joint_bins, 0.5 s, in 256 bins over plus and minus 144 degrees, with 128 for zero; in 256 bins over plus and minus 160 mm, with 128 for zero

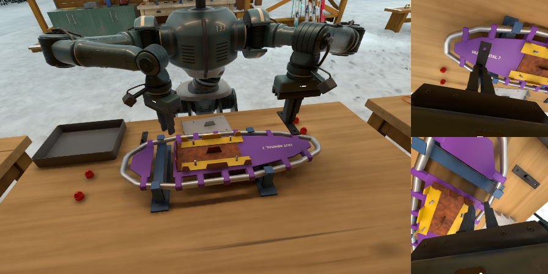R joints 103 42 -97 111 -80 88 114, 416 -151 135, -1 1 -100, -72 -70 0, 21. L joints 94 45 -80 100 95 -102 55, 467 204 170, 0 0 -100, 0 -100 0, 7. Torso joints 341. Base. Camera 917 -69 501, -77 5 -64, 10 99 -4

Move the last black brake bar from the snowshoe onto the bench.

126 107 127 100 129 128 151 48 122 143 128 128 124 132 112 0 128 128 128 128
